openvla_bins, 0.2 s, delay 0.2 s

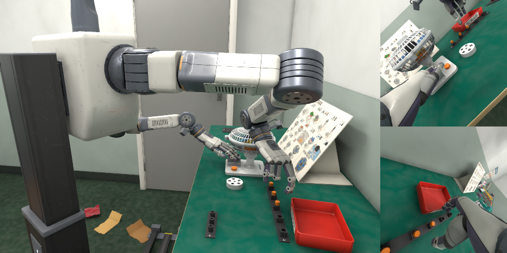R 269 178 795, -2 99 15, 48 15 -86, 75, tips 15 2 125, 23 92 126, 6 94 126, -10 41 65, -21 40 59. L 108 156 1116, 15 96 24, -92 5 38, 25, tips 56 -104 74, 26 -140 101, 4 -147 108, -18 -143 99, -40 -122 85. Base. Camera 1356, -1 -96 -29

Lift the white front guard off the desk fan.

126 100 154 131 57 109 164 128 132 128 128 123 128 128 122 128 128 128 128 128 128 128 105 125 136 128 128 128 37 128 128 128 128 127 128 128 128 128 128 128 128 128 128 128 128 128 128
